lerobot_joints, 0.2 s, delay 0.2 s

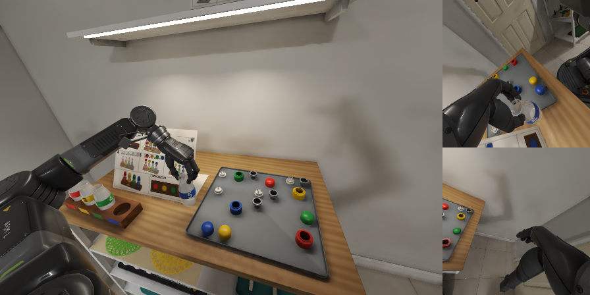R joints 123 35 -60 97 84 -115 58, 447 -157 408, 0 0 -100, 100 0 0, 96, tips 15 -12 123, 21 106 124, 4 106 125, -13 107 122, -28 104 102. L joints 97 95 -73 101 126 -88 -58, 348 439 171, 0 -1 -100, -37 93 -1, 29, tips 15 -25 124, 24 -68 125, 6 -69 125, -10 -43 56, -22 -42 51. Torso joints 217. Base. Camera 123 61 509, 65 58 -49, 63 -77 -7
{"right_j1.pos": 123.2, "right_j2.pos": 34.9, "right_j3.pos": -59.6, "right_j4.pos": 96.7, "right_j5.pos": 83.5, "right_j6.pos": -115.0, "right_j7.pos": 58.1, "right_grip.pos": 100, "right_thumb_x.pos": 14.9, "right_thumb_y.pos": -12.1, "right_thumb_z.pos": 123.1, "right_index_x.pos": 21.1, "right_index_y.pos": 105.7, "right_index_z.pos": 124.2, "right_middle_x.pos": 3.9, "right_middle_y.pos": 106.3, "right_middle_z.pos": 125.3, "right_ring_x.pos": -12.5, "right_ring_y.pos": 106.7, "right_ring_z.pos": 121.6, "right_little_x.pos": -28.2, "right_little_y.pos": 104.4, "right_little_z.pos": 102.2, "left_j1.pos": 97.0, "left_j2.pos": 95.0, "left_j3.pos": -73.1, "left_j4.pos": 100.5, "left_j5.pos": 125.8, "left_j6.pos": -87.9, "left_j7.pos": -58.2, "left_grip.pos": 30, "left_thumb_x.pos": 14.9, "left_thumb_y.pos": -24.7, "left_thumb_z.pos": 124.0, "left_index_x.pos": 23.7, "left_index_y.pos": -68.1, "left_index_z.pos": 124.9, "left_middle_x.pos": 5.9, "left_middle_y.pos": -68.5, "left_middle_z.pos": 125.1, "left_ring_x.pos": -10.2, "left_ring_y.pos": -42.8, "left_ring_z.pos": 56.0, "left_little_x.pos": -22.0, "left_little_y.pos": -41.8, "left_little_z.pos": 50.8, "t1.pos": 216.8, "forward.pos": 0.0, "left.pos": 0.0, "turn_left.pos": 0.0}

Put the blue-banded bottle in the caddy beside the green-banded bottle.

{"right_j1.pos": 123.2, "right_j2.pos": 34.9, "right_j3.pos": -59.6, "right_j4.pos": 96.6, "right_j5.pos": 83.5, "right_j6.pos": -115.0, "right_j7.pos": 58.0, "right_grip.pos": 100, "right_thumb_x.pos": 14.9, "right_thumb_y.pos": -12.0, "right_thumb_z.pos": 123.1, "right_index_x.pos": 21.1, "right_index_y.pos": 105.6, "right_index_z.pos": 124.3, "right_middle_x.pos": 3.9, "right_middle_y.pos": 106.3, "right_middle_z.pos": 125.3, "right_ring_x.pos": -12.6, "right_ring_y.pos": 106.7, "right_ring_z.pos": 121.6, "right_little_x.pos": -28.2, "right_little_y.pos": 104.3, "right_little_z.pos": 102.2, "left_j1.pos": 101.2, "left_j2.pos": 108.6, "left_j3.pos": -73.3, "left_j4.pos": 97.9, "left_j5.pos": 124.4, "left_j6.pos": -92.3, "left_j7.pos": -57.3, "left_grip.pos": 15, "left_thumb_x.pos": 16.1, "left_thumb_y.pos": -40.7, "left_thumb_z.pos": 120.0, "left_index_x.pos": 22.6, "left_index_y.pos": -59.5, "left_index_z.pos": 123.2, "left_middle_x.pos": 5.8, "left_middle_y.pos": -60.8, "left_middle_z.pos": 122.7, "left_ring_x.pos": -10.4, "left_ring_y.pos": -42.8, "left_ring_z.pos": 56.0, "left_little_x.pos": -21.7, "left_little_y.pos": -42.1, "left_little_z.pos": 50.4, "t1.pos": 216.3, "forward.pos": 0.1, "left.pos": 0.0, "turn_left.pos": 0.0}
